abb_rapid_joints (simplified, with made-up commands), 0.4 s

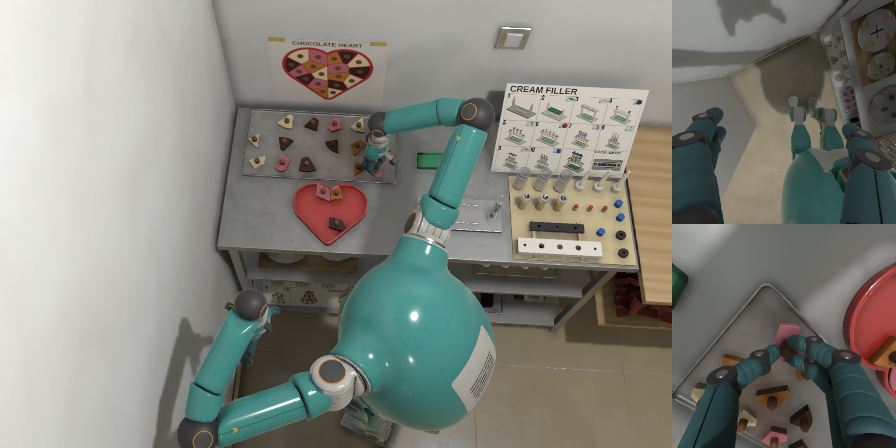R joints 49 128 -49 122 111 -55 -57, 341 -472 849, 0 -1 -100, 27 96 -1, 6, tips 0 -12 145, 12 12 146, -12 11 146. L joints 108 84 -39 137 -55 105 -3, 309 208 1023, 0 0 -100, 0 -100 0, 126, tips 0 75 145, 12 -74 147, -12 -74 147. Torso joints 387. Base. Camera -99 534 2661, 22 -38 -90, -86 -51 0
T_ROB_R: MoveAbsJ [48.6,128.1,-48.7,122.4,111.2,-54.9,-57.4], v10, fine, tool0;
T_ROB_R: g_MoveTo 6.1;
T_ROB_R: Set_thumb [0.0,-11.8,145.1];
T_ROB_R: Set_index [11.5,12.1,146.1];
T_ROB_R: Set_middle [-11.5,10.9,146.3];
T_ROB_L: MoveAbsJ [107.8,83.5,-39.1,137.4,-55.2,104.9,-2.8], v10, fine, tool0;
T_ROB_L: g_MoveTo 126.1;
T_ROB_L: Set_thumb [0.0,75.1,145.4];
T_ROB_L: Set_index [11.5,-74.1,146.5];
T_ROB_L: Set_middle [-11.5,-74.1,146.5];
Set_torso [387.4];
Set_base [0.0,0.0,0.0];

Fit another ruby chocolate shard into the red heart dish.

T_ROB_R: MoveAbsJ [47.4,125.2,-37.1,122.9,111.6,-63.2,-36.5], v150, fine, tool0;
T_ROB_R: g_MoveTo 0.0;
T_ROB_R: Set_thumb [0.0,-2.6,141.3];
T_ROB_R: Set_index [11.5,5.4,143.3];
T_ROB_R: Set_middle [-11.5,5.0,143.8];
T_ROB_L: MoveAbsJ [107.8,83.5,-39.1,137.3,-55.2,104.9,-2.8], v10, fine, tool0;
Set_base [0.2,0.1,0.0];
